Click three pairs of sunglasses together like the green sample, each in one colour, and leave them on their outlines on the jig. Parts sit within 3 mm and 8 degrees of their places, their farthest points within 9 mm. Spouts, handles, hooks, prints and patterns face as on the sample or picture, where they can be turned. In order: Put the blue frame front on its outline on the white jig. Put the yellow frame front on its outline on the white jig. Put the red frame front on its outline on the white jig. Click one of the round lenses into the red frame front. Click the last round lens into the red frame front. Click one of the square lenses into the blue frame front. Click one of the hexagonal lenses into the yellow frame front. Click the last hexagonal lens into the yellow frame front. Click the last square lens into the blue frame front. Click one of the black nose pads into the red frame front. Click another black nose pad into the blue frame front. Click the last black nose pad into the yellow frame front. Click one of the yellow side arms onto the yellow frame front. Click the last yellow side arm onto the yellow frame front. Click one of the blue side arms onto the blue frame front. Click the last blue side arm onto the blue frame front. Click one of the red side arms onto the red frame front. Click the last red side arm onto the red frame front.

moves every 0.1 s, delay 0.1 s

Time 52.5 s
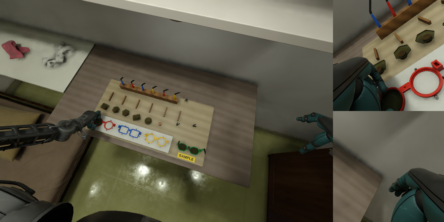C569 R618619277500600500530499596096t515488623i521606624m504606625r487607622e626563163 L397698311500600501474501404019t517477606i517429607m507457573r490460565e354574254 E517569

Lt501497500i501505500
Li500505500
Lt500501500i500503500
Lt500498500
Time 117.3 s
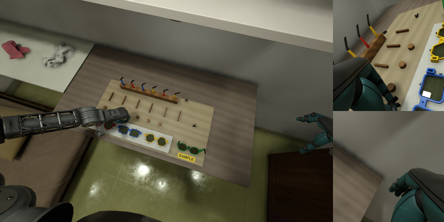C569 R618619277500600501530499596096t515488623i521606624m504606625r487607622e626563163 L440688310502600499415501447000t515464624i516442626m506455564r490458557e359582263 E517569

L485500501500511500500
L485500501500511500500
L485500500500511500500
L480501500500514500500
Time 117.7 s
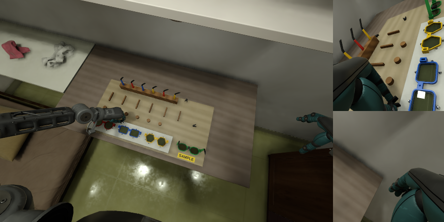C569 R618619277500600501530499596096t515488623i521606624m504606625r487607622e626563163 L434688310502600499408501460000t515464624i516442626m506455564r490458557e358579262 E517569

L474500500500519500500
L469500501499522500500
L464500501499526499500
L459501501500530499500
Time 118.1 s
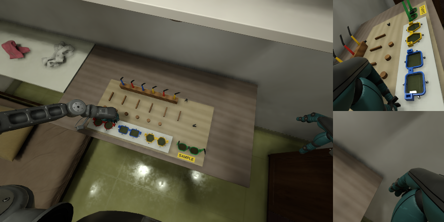C569 R618619277500600500530499596096t515488623i521606624m504606625r487607622e626563163 L422688310502600498401501486000t515464624i516442626m506455564r490458557e358578261 E517569

L458502501500530499500
L464502501500526500500
L477502500499517500500
L490501500
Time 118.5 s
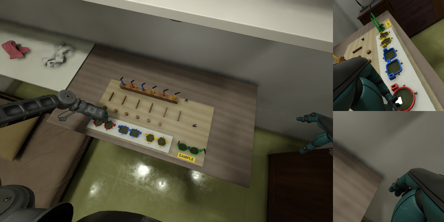C569 R618619277500600501530499596096t515488623i521606624m504606625r487607622e626563163 L407689311502600497403503524000t515464624i516442626m506455564r490458557e359580263 E517569

hold
hold
hold
L500501500
L500504499501500501500
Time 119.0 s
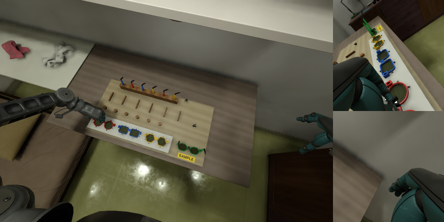C569 R618619277500600500530499596096t515488623i521606624m504606625r487607622e626563163 L406689311502600496404503527000t515464624i516442626m506455564r490458557e359581263 E517569

L500506499
L500506499501500501500
L500505500
L500505500
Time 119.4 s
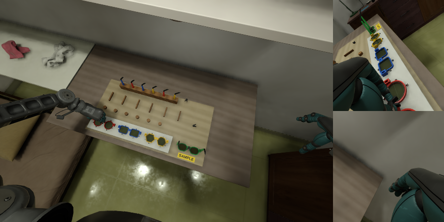C569 R618619277500600500530499596096t515488623i521606624m504606625r487607622e626563163 L406691310501600498404501527000t515464624i516442626m506455564r490458557e359581263 E517569

L500506500
L500505500
L500504500
L500503500
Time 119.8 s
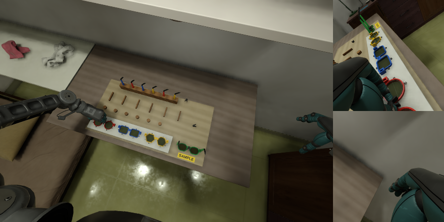C569 R618619277500600500530499596096t515488623i521606624m504606625r487607622e626563163 L406693310501600498404502527000t515464624i516442626m506455564r490458557e360583264 E517569

L500504499
L500504499
L500504499
L500504499
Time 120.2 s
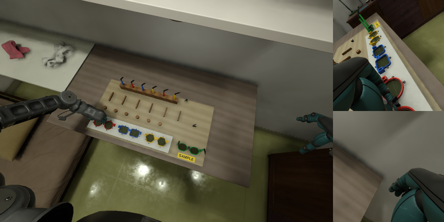C569 R618619277500600501530499596096t515488623i521606624m504606625r487607622e626563163 L406694310501600498404502527000t515464624i516442626m506455564r490458557e360583264 E517569

L500504498
hold
hold
L500501500
L500498500t501495499i501506498
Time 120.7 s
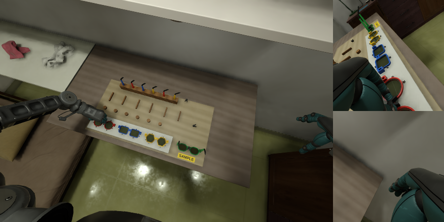C569 R618620277500600501530499596096t515488623i521606624m504606625r487607622e626563163 L406695310501600498404502527000t515463624i516442626m506455564r490458557e360583264 E517569

Lt500498500i500502500
L500499500t500501500i500499500
Lt500503500i500497500
Lt500505499i499495499
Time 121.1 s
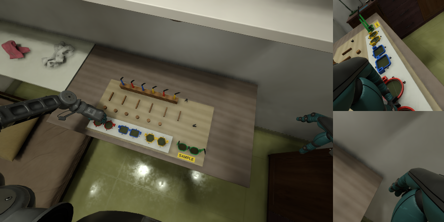C569 R618619277500600500530500596096t515488623i521606624m504606625r487607622e626563163 L406694310501600498404501527002t515465625i516441626m506455564r490458557e360583264 E517569

Lt500506500i499494500m500500502r500501504
Lt500504500i499496500m500503505r500501505
Lm500501504r500501506
L500499500r500501505
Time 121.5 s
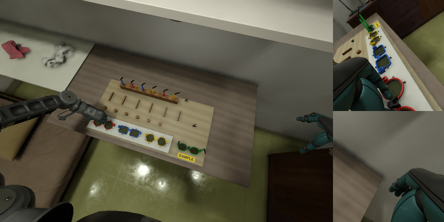C569 R618619277500600500530499596096t515488623i521606624m504606625r487607622e626563163 L406694310501600498404501527010t515471624i515435625m506457568r490459562e360583264 E517569

L499493501501500500500m500500502
L497487502m500500502
L491488505502500501500m500500502
L488494507m500500502
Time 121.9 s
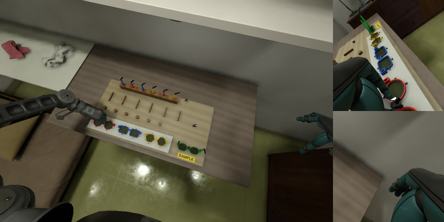C569 R618619277500600501530499596096t515488623i521606624m504606625r487607622e626563163 L404690311500600499404501527010t515471624i515435625m507457570r490460566e359581263 E517569

L490499506m500500502
Lm500500502
Lm500500502
hold
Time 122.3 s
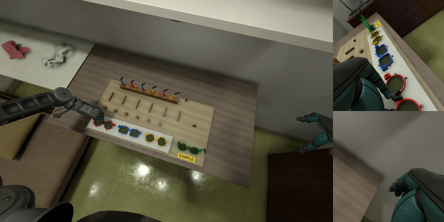C569 R618619277500600500530499596096t515488623i521606624m504606625r487607622e626563163 L402690313500600500404500527010t515471624i515435625m507457573r490460566e359581263 E517569

Lm499499502
L500501499
L499502497
L499503496
L499503497
L500504499
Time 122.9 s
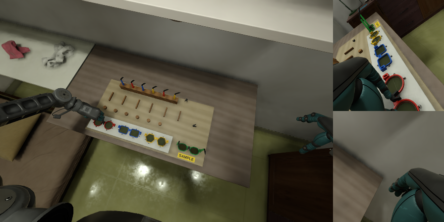C569 R618619277500600500530499596096t515488623i521606624m504606625r487607622e626563163 L402691312500600500404500527010t515471624i515435625m506456574r490460566e359581262 E517569

L500505499
L500505498
L500506498
L501507497
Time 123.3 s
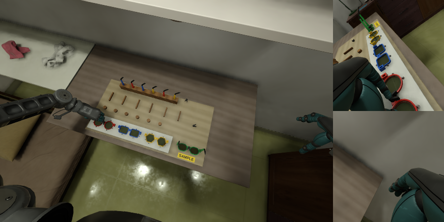C569 R618619277500600501530499596096t515488623i521606624m504606625r487607622e626563163 L402692311501600500404501527010t515471624i515435625m506456574r490460566e359581263 E517569

L501509497
hold
L499509497
hold
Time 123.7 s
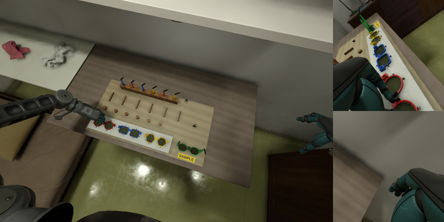C569 R618620277500600501530499596096t515488623i521606624m504606625r487607622e626563163 L402692311501600500404501527009t515471624i515437624m506456574r490460566e359582263 E517569

Li499497502
hold
Li499496502
L499507498i499495501
L498504499
L498501500i499495501
L499498501501500501500t500505500i499490501
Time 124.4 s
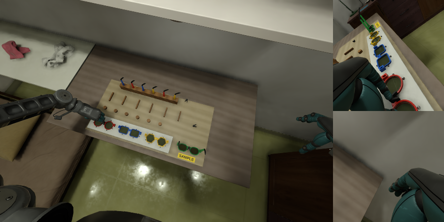C569 R618620277500600501530499596096t515488623i521606624m504606625r487607622e626563163 L402692311501600500404501527010t515471624i515436625m506456575r490460566e359581262 E517569

L505488500501499501500i500490501
L513479500502497500500
L531478501503493500500i500501499
L549485501504490499500i500504499
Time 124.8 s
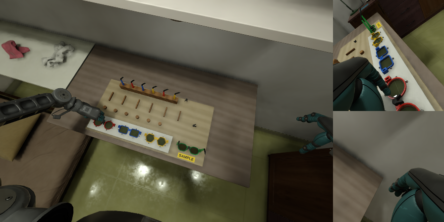C569 R618619277500600500530499596096t515488623i521606624m504606625r487607622e626563163 L404688312500600501403500526019t515475624i515426626m506456575r490460566e358578261 E517569

L564491501504488499500
L566493501504488499500
L566495503505488499500e508511513
L565497504505488499500
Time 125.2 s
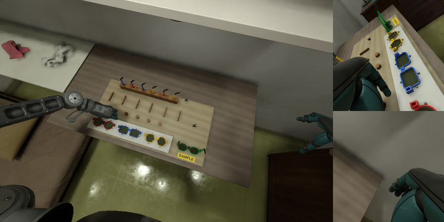C569 R618619277500600500530499596096t515488623i521606624m504606625r487607622e626563163 L426683312500600506401499511018t515476624i515430626m506456575r490460566e358578262 E517569

L564498504505488499500
L562499504504488499500
L560500505504489500500
L559501507504489500500
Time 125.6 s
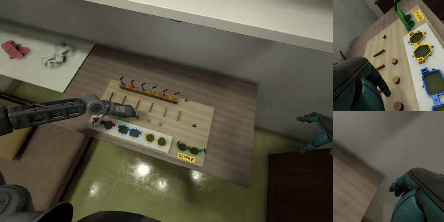C569 R618619277500600500530500596096t515488623i521606624m504606625r487607622e626563163 L454682314499599513400500493018t515476624i515430626m506456575r490460566e366588271 E517569

L560501508505488501500
L562502510505487501500
L564503512505487501500
L564504515505487501500
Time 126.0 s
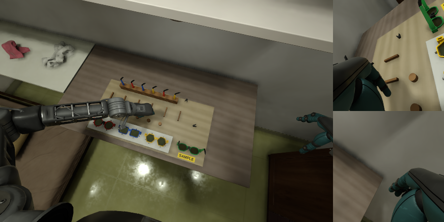C569 R618619277500600500530500596096t515488623i521606624m504606625r487607622e626563163 L475682317496598518402499480018t515476624i515430626m506456575r490460566e375599277 E517569

L564504516505488501500
L563505519505488501500
L561507522505488502500e564529512
L559509526505487502500e568522511
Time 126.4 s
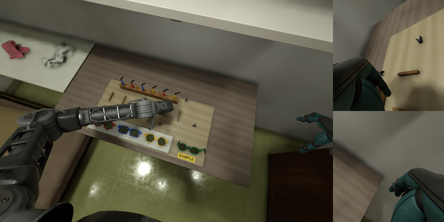C569 R618619277500600500530500596096t515488623i521606624m504606625r487607622e626563164 L503684325490597523408500461018t515476624i515430626m506456575r490460566e403618284 E517569

L555510532505488502500
L550512538504488502500
L539512540504489502500
L526511537504491502500
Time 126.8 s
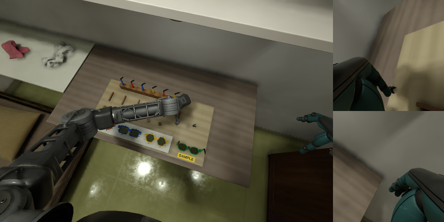C569 R618619277500600500530500596096t515488623i521606624m504606625r487607622e626563163 L522688336484595526415500448018t515476624i515430626m506456575r490460566e424623286 E517569

L512509526503495502500
L503505513501498501500
L499502504
hold
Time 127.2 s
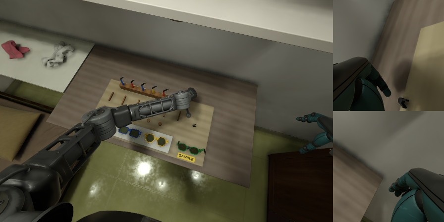C569 R618619277500600500530499596096t515488623i521606624m504606625r487607622e626563163 L530691347479594528420500441018t515476624i515430626m506456575r490460566e438622286 E517569

hold
hold
L500501500
L504508501
L508516502
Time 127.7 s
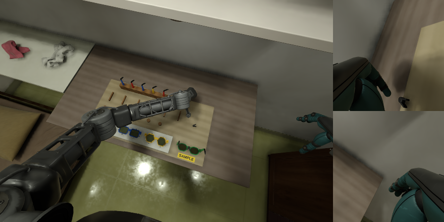C569 R618619277500600500530499596096t515488623i521606624m504606625r487607622e626563163 L530691347480594528419500441018t515476624i515430626m506456575r490460566e439622286 E517569

L507521504
L501519504
L497512503
L498505501
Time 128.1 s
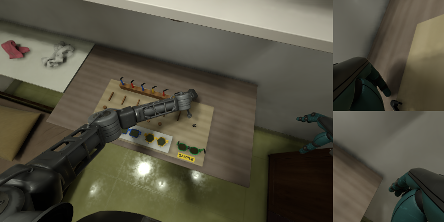C569 R618619277500600500530499596096t515488623i521606624m504606625r487607622e626563163 L531698348479594528419500441018t515476624i515430626m506456575r490460566e444623284 E517569

hold
hold
Lt501495500i500506500
hold
Li500506500
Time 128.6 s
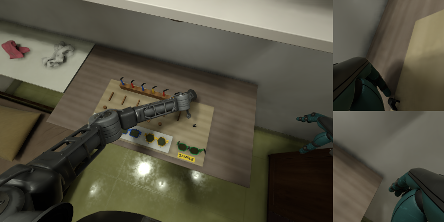C569 R618619277500600500530499596096t515488623i521606624m504606625r487607622e626563163 L531699348479594528419500441016t515476625i515433626m506456575r490460566e444623284 E517569

Lt500494500i500506500
Li500506500
Lt500494500i500506500
Lt501495499i500504499m500500499
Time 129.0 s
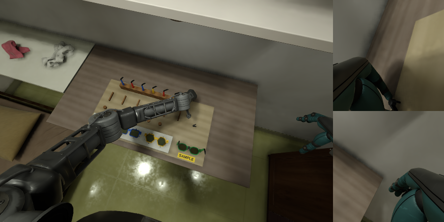C569 R618619277500600500530499596096t515488623i521606624m504606625r487607622e626563163 L531699348479594528419500441011t514473625i515438626m506456575r490460566e444623284 E517569

Lt501494498i501505498m500500497r500499498
Lr500500497
Lm500500497r500500497
L501499500m500500497r500500497
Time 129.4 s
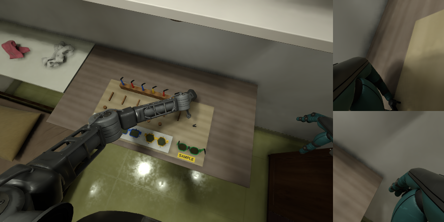C569 R618619277500600500530499596096t515488623i521606624m504606625r487607622e626563163 L531699348479594528419500441010t514473625i516439626m506456572r490460563e444623284 E517569

L502494498
L503489497
L502490498
hold
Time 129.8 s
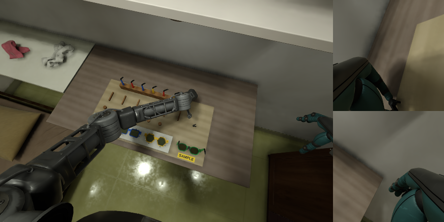C569 R618619277500600500530499596096t515488623i521606624m504606625r487607622e626563163 L532696348480594528419500441010t514472624i516439626m506456570r490459561e443623285 E517569

hold
Lm500500499r500499500
hold
L495498494
L486495485500499500500e476503500
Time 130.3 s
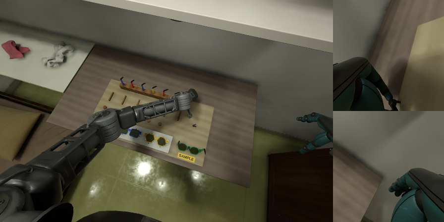C569 R618619277500600500530499596096t515488623i521606624m504606625r487607622e626563163 L532696348480594528419500441010t514472624i516439626m506456569r490459561e443623285 E517569

L472493474e460506498
L462492467500499500500e448507494
L455491462500499500500e442506490
L451492460500498500500e442503487
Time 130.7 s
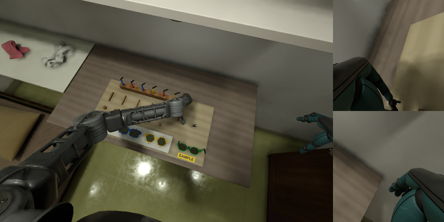C569 R618619277500600500530500596096t515488623i521606624m504606625r487607622e626563163 L518692335480594528420501440010t514472624i516439626m506456569r490458561e423626283 E517569

L449493461
L448494463
L447494465499499500500
L447495466
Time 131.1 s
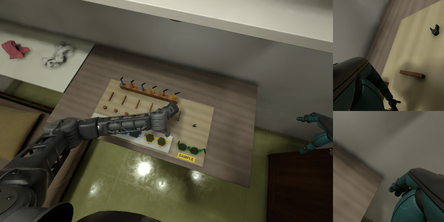C569 R618619277500600501530499596096t515488623i521606624m504606625r487607622e626563163 L498689320480594527421501438010t514472624i516439626m506456569r490458561e400624276 E517569

L446497467500498500500e448481481
L445498468500498500500
L443499470
L442500472500499500500
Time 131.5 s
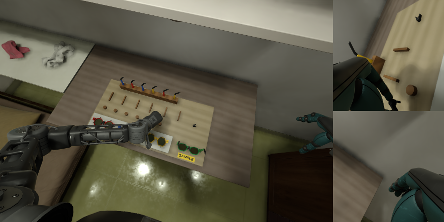C569 R618619277500600501530499596096t515488623i521606624m504606625r487607622e626563163 L476688307480594527423501437010t514472624i516439626m506456569r490458561e380615268 E517569

L442500476500499500500
L442501479
L446502486499499500500
L455503492
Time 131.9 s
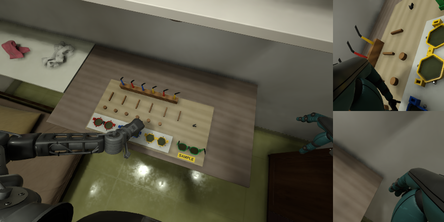C569 R618619277500600501530499596096t515488623i521606624m504606625r487607622e626563163 L455688299479594526423501436010t515472624i516439626m506456569r490458561e367604261 E517569

L470503498500499500500
L487502500500499500500
L497501501
hold
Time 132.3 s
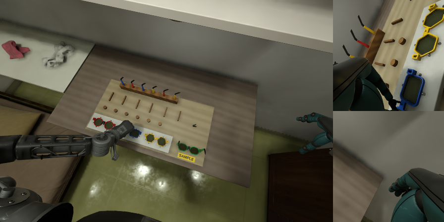C569 R618619277500600500530499596096t515488623i521606624m504606625r487607622e626563163 L445689297479594526424501435010t515472624i516439626m506456569r490458561e361594258 E517569

hold
hold
L500502500
L500504500
L500506500501500500500
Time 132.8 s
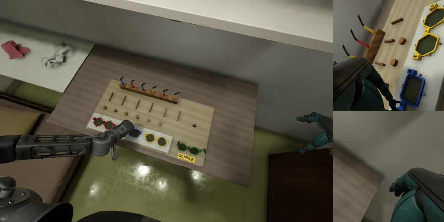C569 R618619277500600500530499596096t515488623i521606624m504606625r487607622e626563163 L445690298479594526424501435010t515472624i516439626m506456569r490458561e361594258 E517569

L500506500
L500505500
L500505500
L500505500
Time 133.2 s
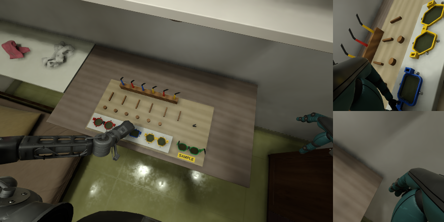C569 R618619277500600500530499596096t515488623i521606624m504606625r487607622e626563163 L445692298479594527424502435010t515472624i516439626m506456569r490458561e361596258 E517569

L500504500
L500503500
L499503500
L500503499
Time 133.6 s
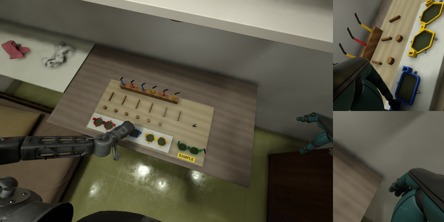C569 R618619277500600500530499596096t515488623i521606624m504606625r487607622e626563163 L445694298479594526424502435010t515472624i516439626m506456569r490458561e362597257 E517569

L500502499
hold
hold
L500500500
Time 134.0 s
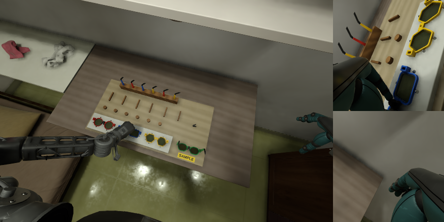C569 R618619277500600500530499596096t515488623i521606624m504606625r487607622e626563163 L445694298479594527424502435010t514472624i516439626m506456569r490458561e362597257 E517569

Lt501496499i500504499
L500499501t500499500i500501500
Lt500501500i500499500
Lt500503500i500497500
L500500500t500505500i500495500
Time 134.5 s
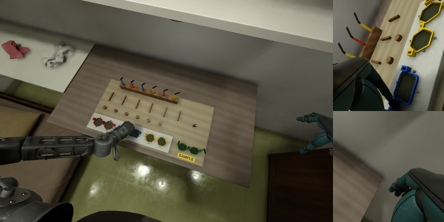C569 R618619277500600500530499596096t515488623i521606624m504606625r487607622e626563163 L445694298479594526424502435012t514474625i516438626m506456569r490458561e362597257 E517569

Lt500505500i499492500m500500502r500501502
Lt500501500i499494500r500501504
Lt501498500i500497500m500500502
L500499500t501493500i500504500m500501504r500500503
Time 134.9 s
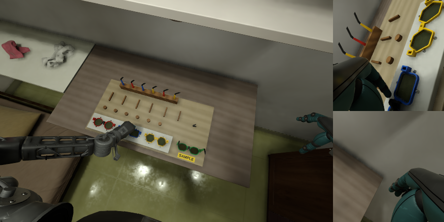C569 R618619277500600500530499596096t515488623i521606624m504606625r487607622e626563163 L445694298479594527424502435019t514478624i515430626m506456571r490460564e362597257 E517569

L500494500498501498500t501494499i501507499m500501502r500500501
L498489500495501496500t500496500i500504500m500500502r500500501
L494488501489500492500t500496499i500505499r500500499
L490492500484500488500m500500498r500500498
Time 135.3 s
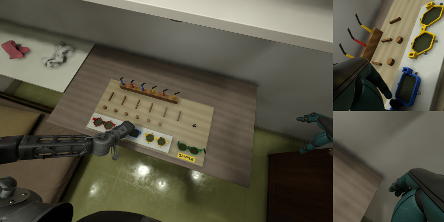C569 R618619277500600500530499596096t515488623i521606624m504606625r487607622e626563163 L445692298482595524424502435010t515472624i516436625m506457573r490459566e360594258 E517569

L489496499483500487500t500501500i500499500m500500501r500500501
L489499498485500488500
L494500499491500493500
hold
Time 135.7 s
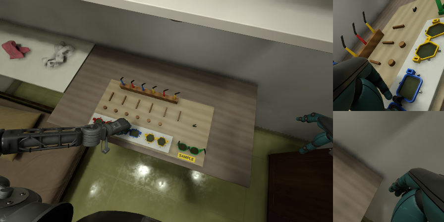C569 R618619277500600501530499596096t515488623i521606624m504606625r487607622e626563163 L442690296497600503424500435009t515471624i516436625m506456574r490460566e357584258 E517569

hold
L500500500500500500500
hold
hold
L501501500500507500500
